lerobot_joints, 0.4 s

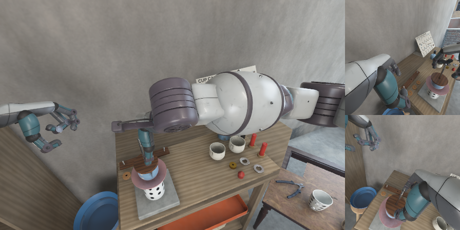R joints 84 26 -69 109 37 -94 91, 714 52 287, 8 22 -97, 96 -29 2, 45, tips 22 13 153, 21 102 155, 9 54 92. L joints 82 28 -31 56 84 -93 -22, 855 234 347, -30 -29 -91, -69 73 -1, 29, tips 24 -24 133, 24 -92 135, 9 -54 93. Torso joints 534. Camera 374 142 652, 69 -41 -59, -57 -82 -10
{"right_j1.pos": 83.7, "right_j2.pos": 26.1, "right_j3.pos": -69.3, "right_j4.pos": 108.9, "right_j5.pos": 36.6, "right_j6.pos": -94.2, "right_j7.pos": 91.4, "right_grip.pos": 37, "right_thumb_x.pos": 21.6, "right_thumb_y.pos": 13.4, "right_thumb_z.pos": 153.3, "right_index_x.pos": 21.3, "right_index_y.pos": 102.3, "right_index_z.pos": 154.6, "right_middle_x.pos": 8.8, "right_middle_y.pos": 54.5, "right_middle_z.pos": 92.4, "left_j1.pos": 81.7, "left_j2.pos": 28.4, "left_j3.pos": -30.8, "left_j4.pos": 56.5, "left_j5.pos": 83.6, "left_j6.pos": -92.8, "left_j7.pos": -21.7, "left_grip.pos": 24, "left_thumb_x.pos": 24.3, "left_thumb_y.pos": -24.1, "left_thumb_z.pos": 133.5, "left_index_x.pos": 24.5, "left_index_y.pos": -92.4, "left_index_z.pos": 134.8, "left_middle_x.pos": 8.5, "left_middle_y.pos": -54.0, "left_middle_z.pos": 92.7, "t1.pos": 534.3}

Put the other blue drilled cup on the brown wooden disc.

{"right_j1.pos": 84.1, "right_j2.pos": 26.2, "right_j3.pos": -68.9, "right_j4.pos": 109.2, "right_j5.pos": 37.2, "right_j6.pos": -94.7, "right_j7.pos": 91.2, "right_grip.pos": 38, "right_thumb_x.pos": 21.1, "right_thumb_y.pos": 13.0, "right_thumb_z.pos": 153.3, "right_index_x.pos": 21.3, "right_index_y.pos": 102.6, "right_index_z.pos": 154.6, "right_middle_x.pos": 8.8, "right_middle_y.pos": 54.7, "right_middle_z.pos": 92.3, "left_j1.pos": 81.7, "left_j2.pos": 28.4, "left_j3.pos": -30.8, "left_j4.pos": 56.5, "left_j5.pos": 83.6, "left_j6.pos": -92.8, "left_j7.pos": -21.6, "left_grip.pos": 24, "left_thumb_x.pos": 24.3, "left_thumb_y.pos": -24.2, "left_thumb_z.pos": 133.5, "left_index_x.pos": 24.4, "left_index_y.pos": -92.4, "left_index_z.pos": 134.7, "left_middle_x.pos": 8.5, "left_middle_y.pos": -54.0, "left_middle_z.pos": 92.8, "t1.pos": 534.2}
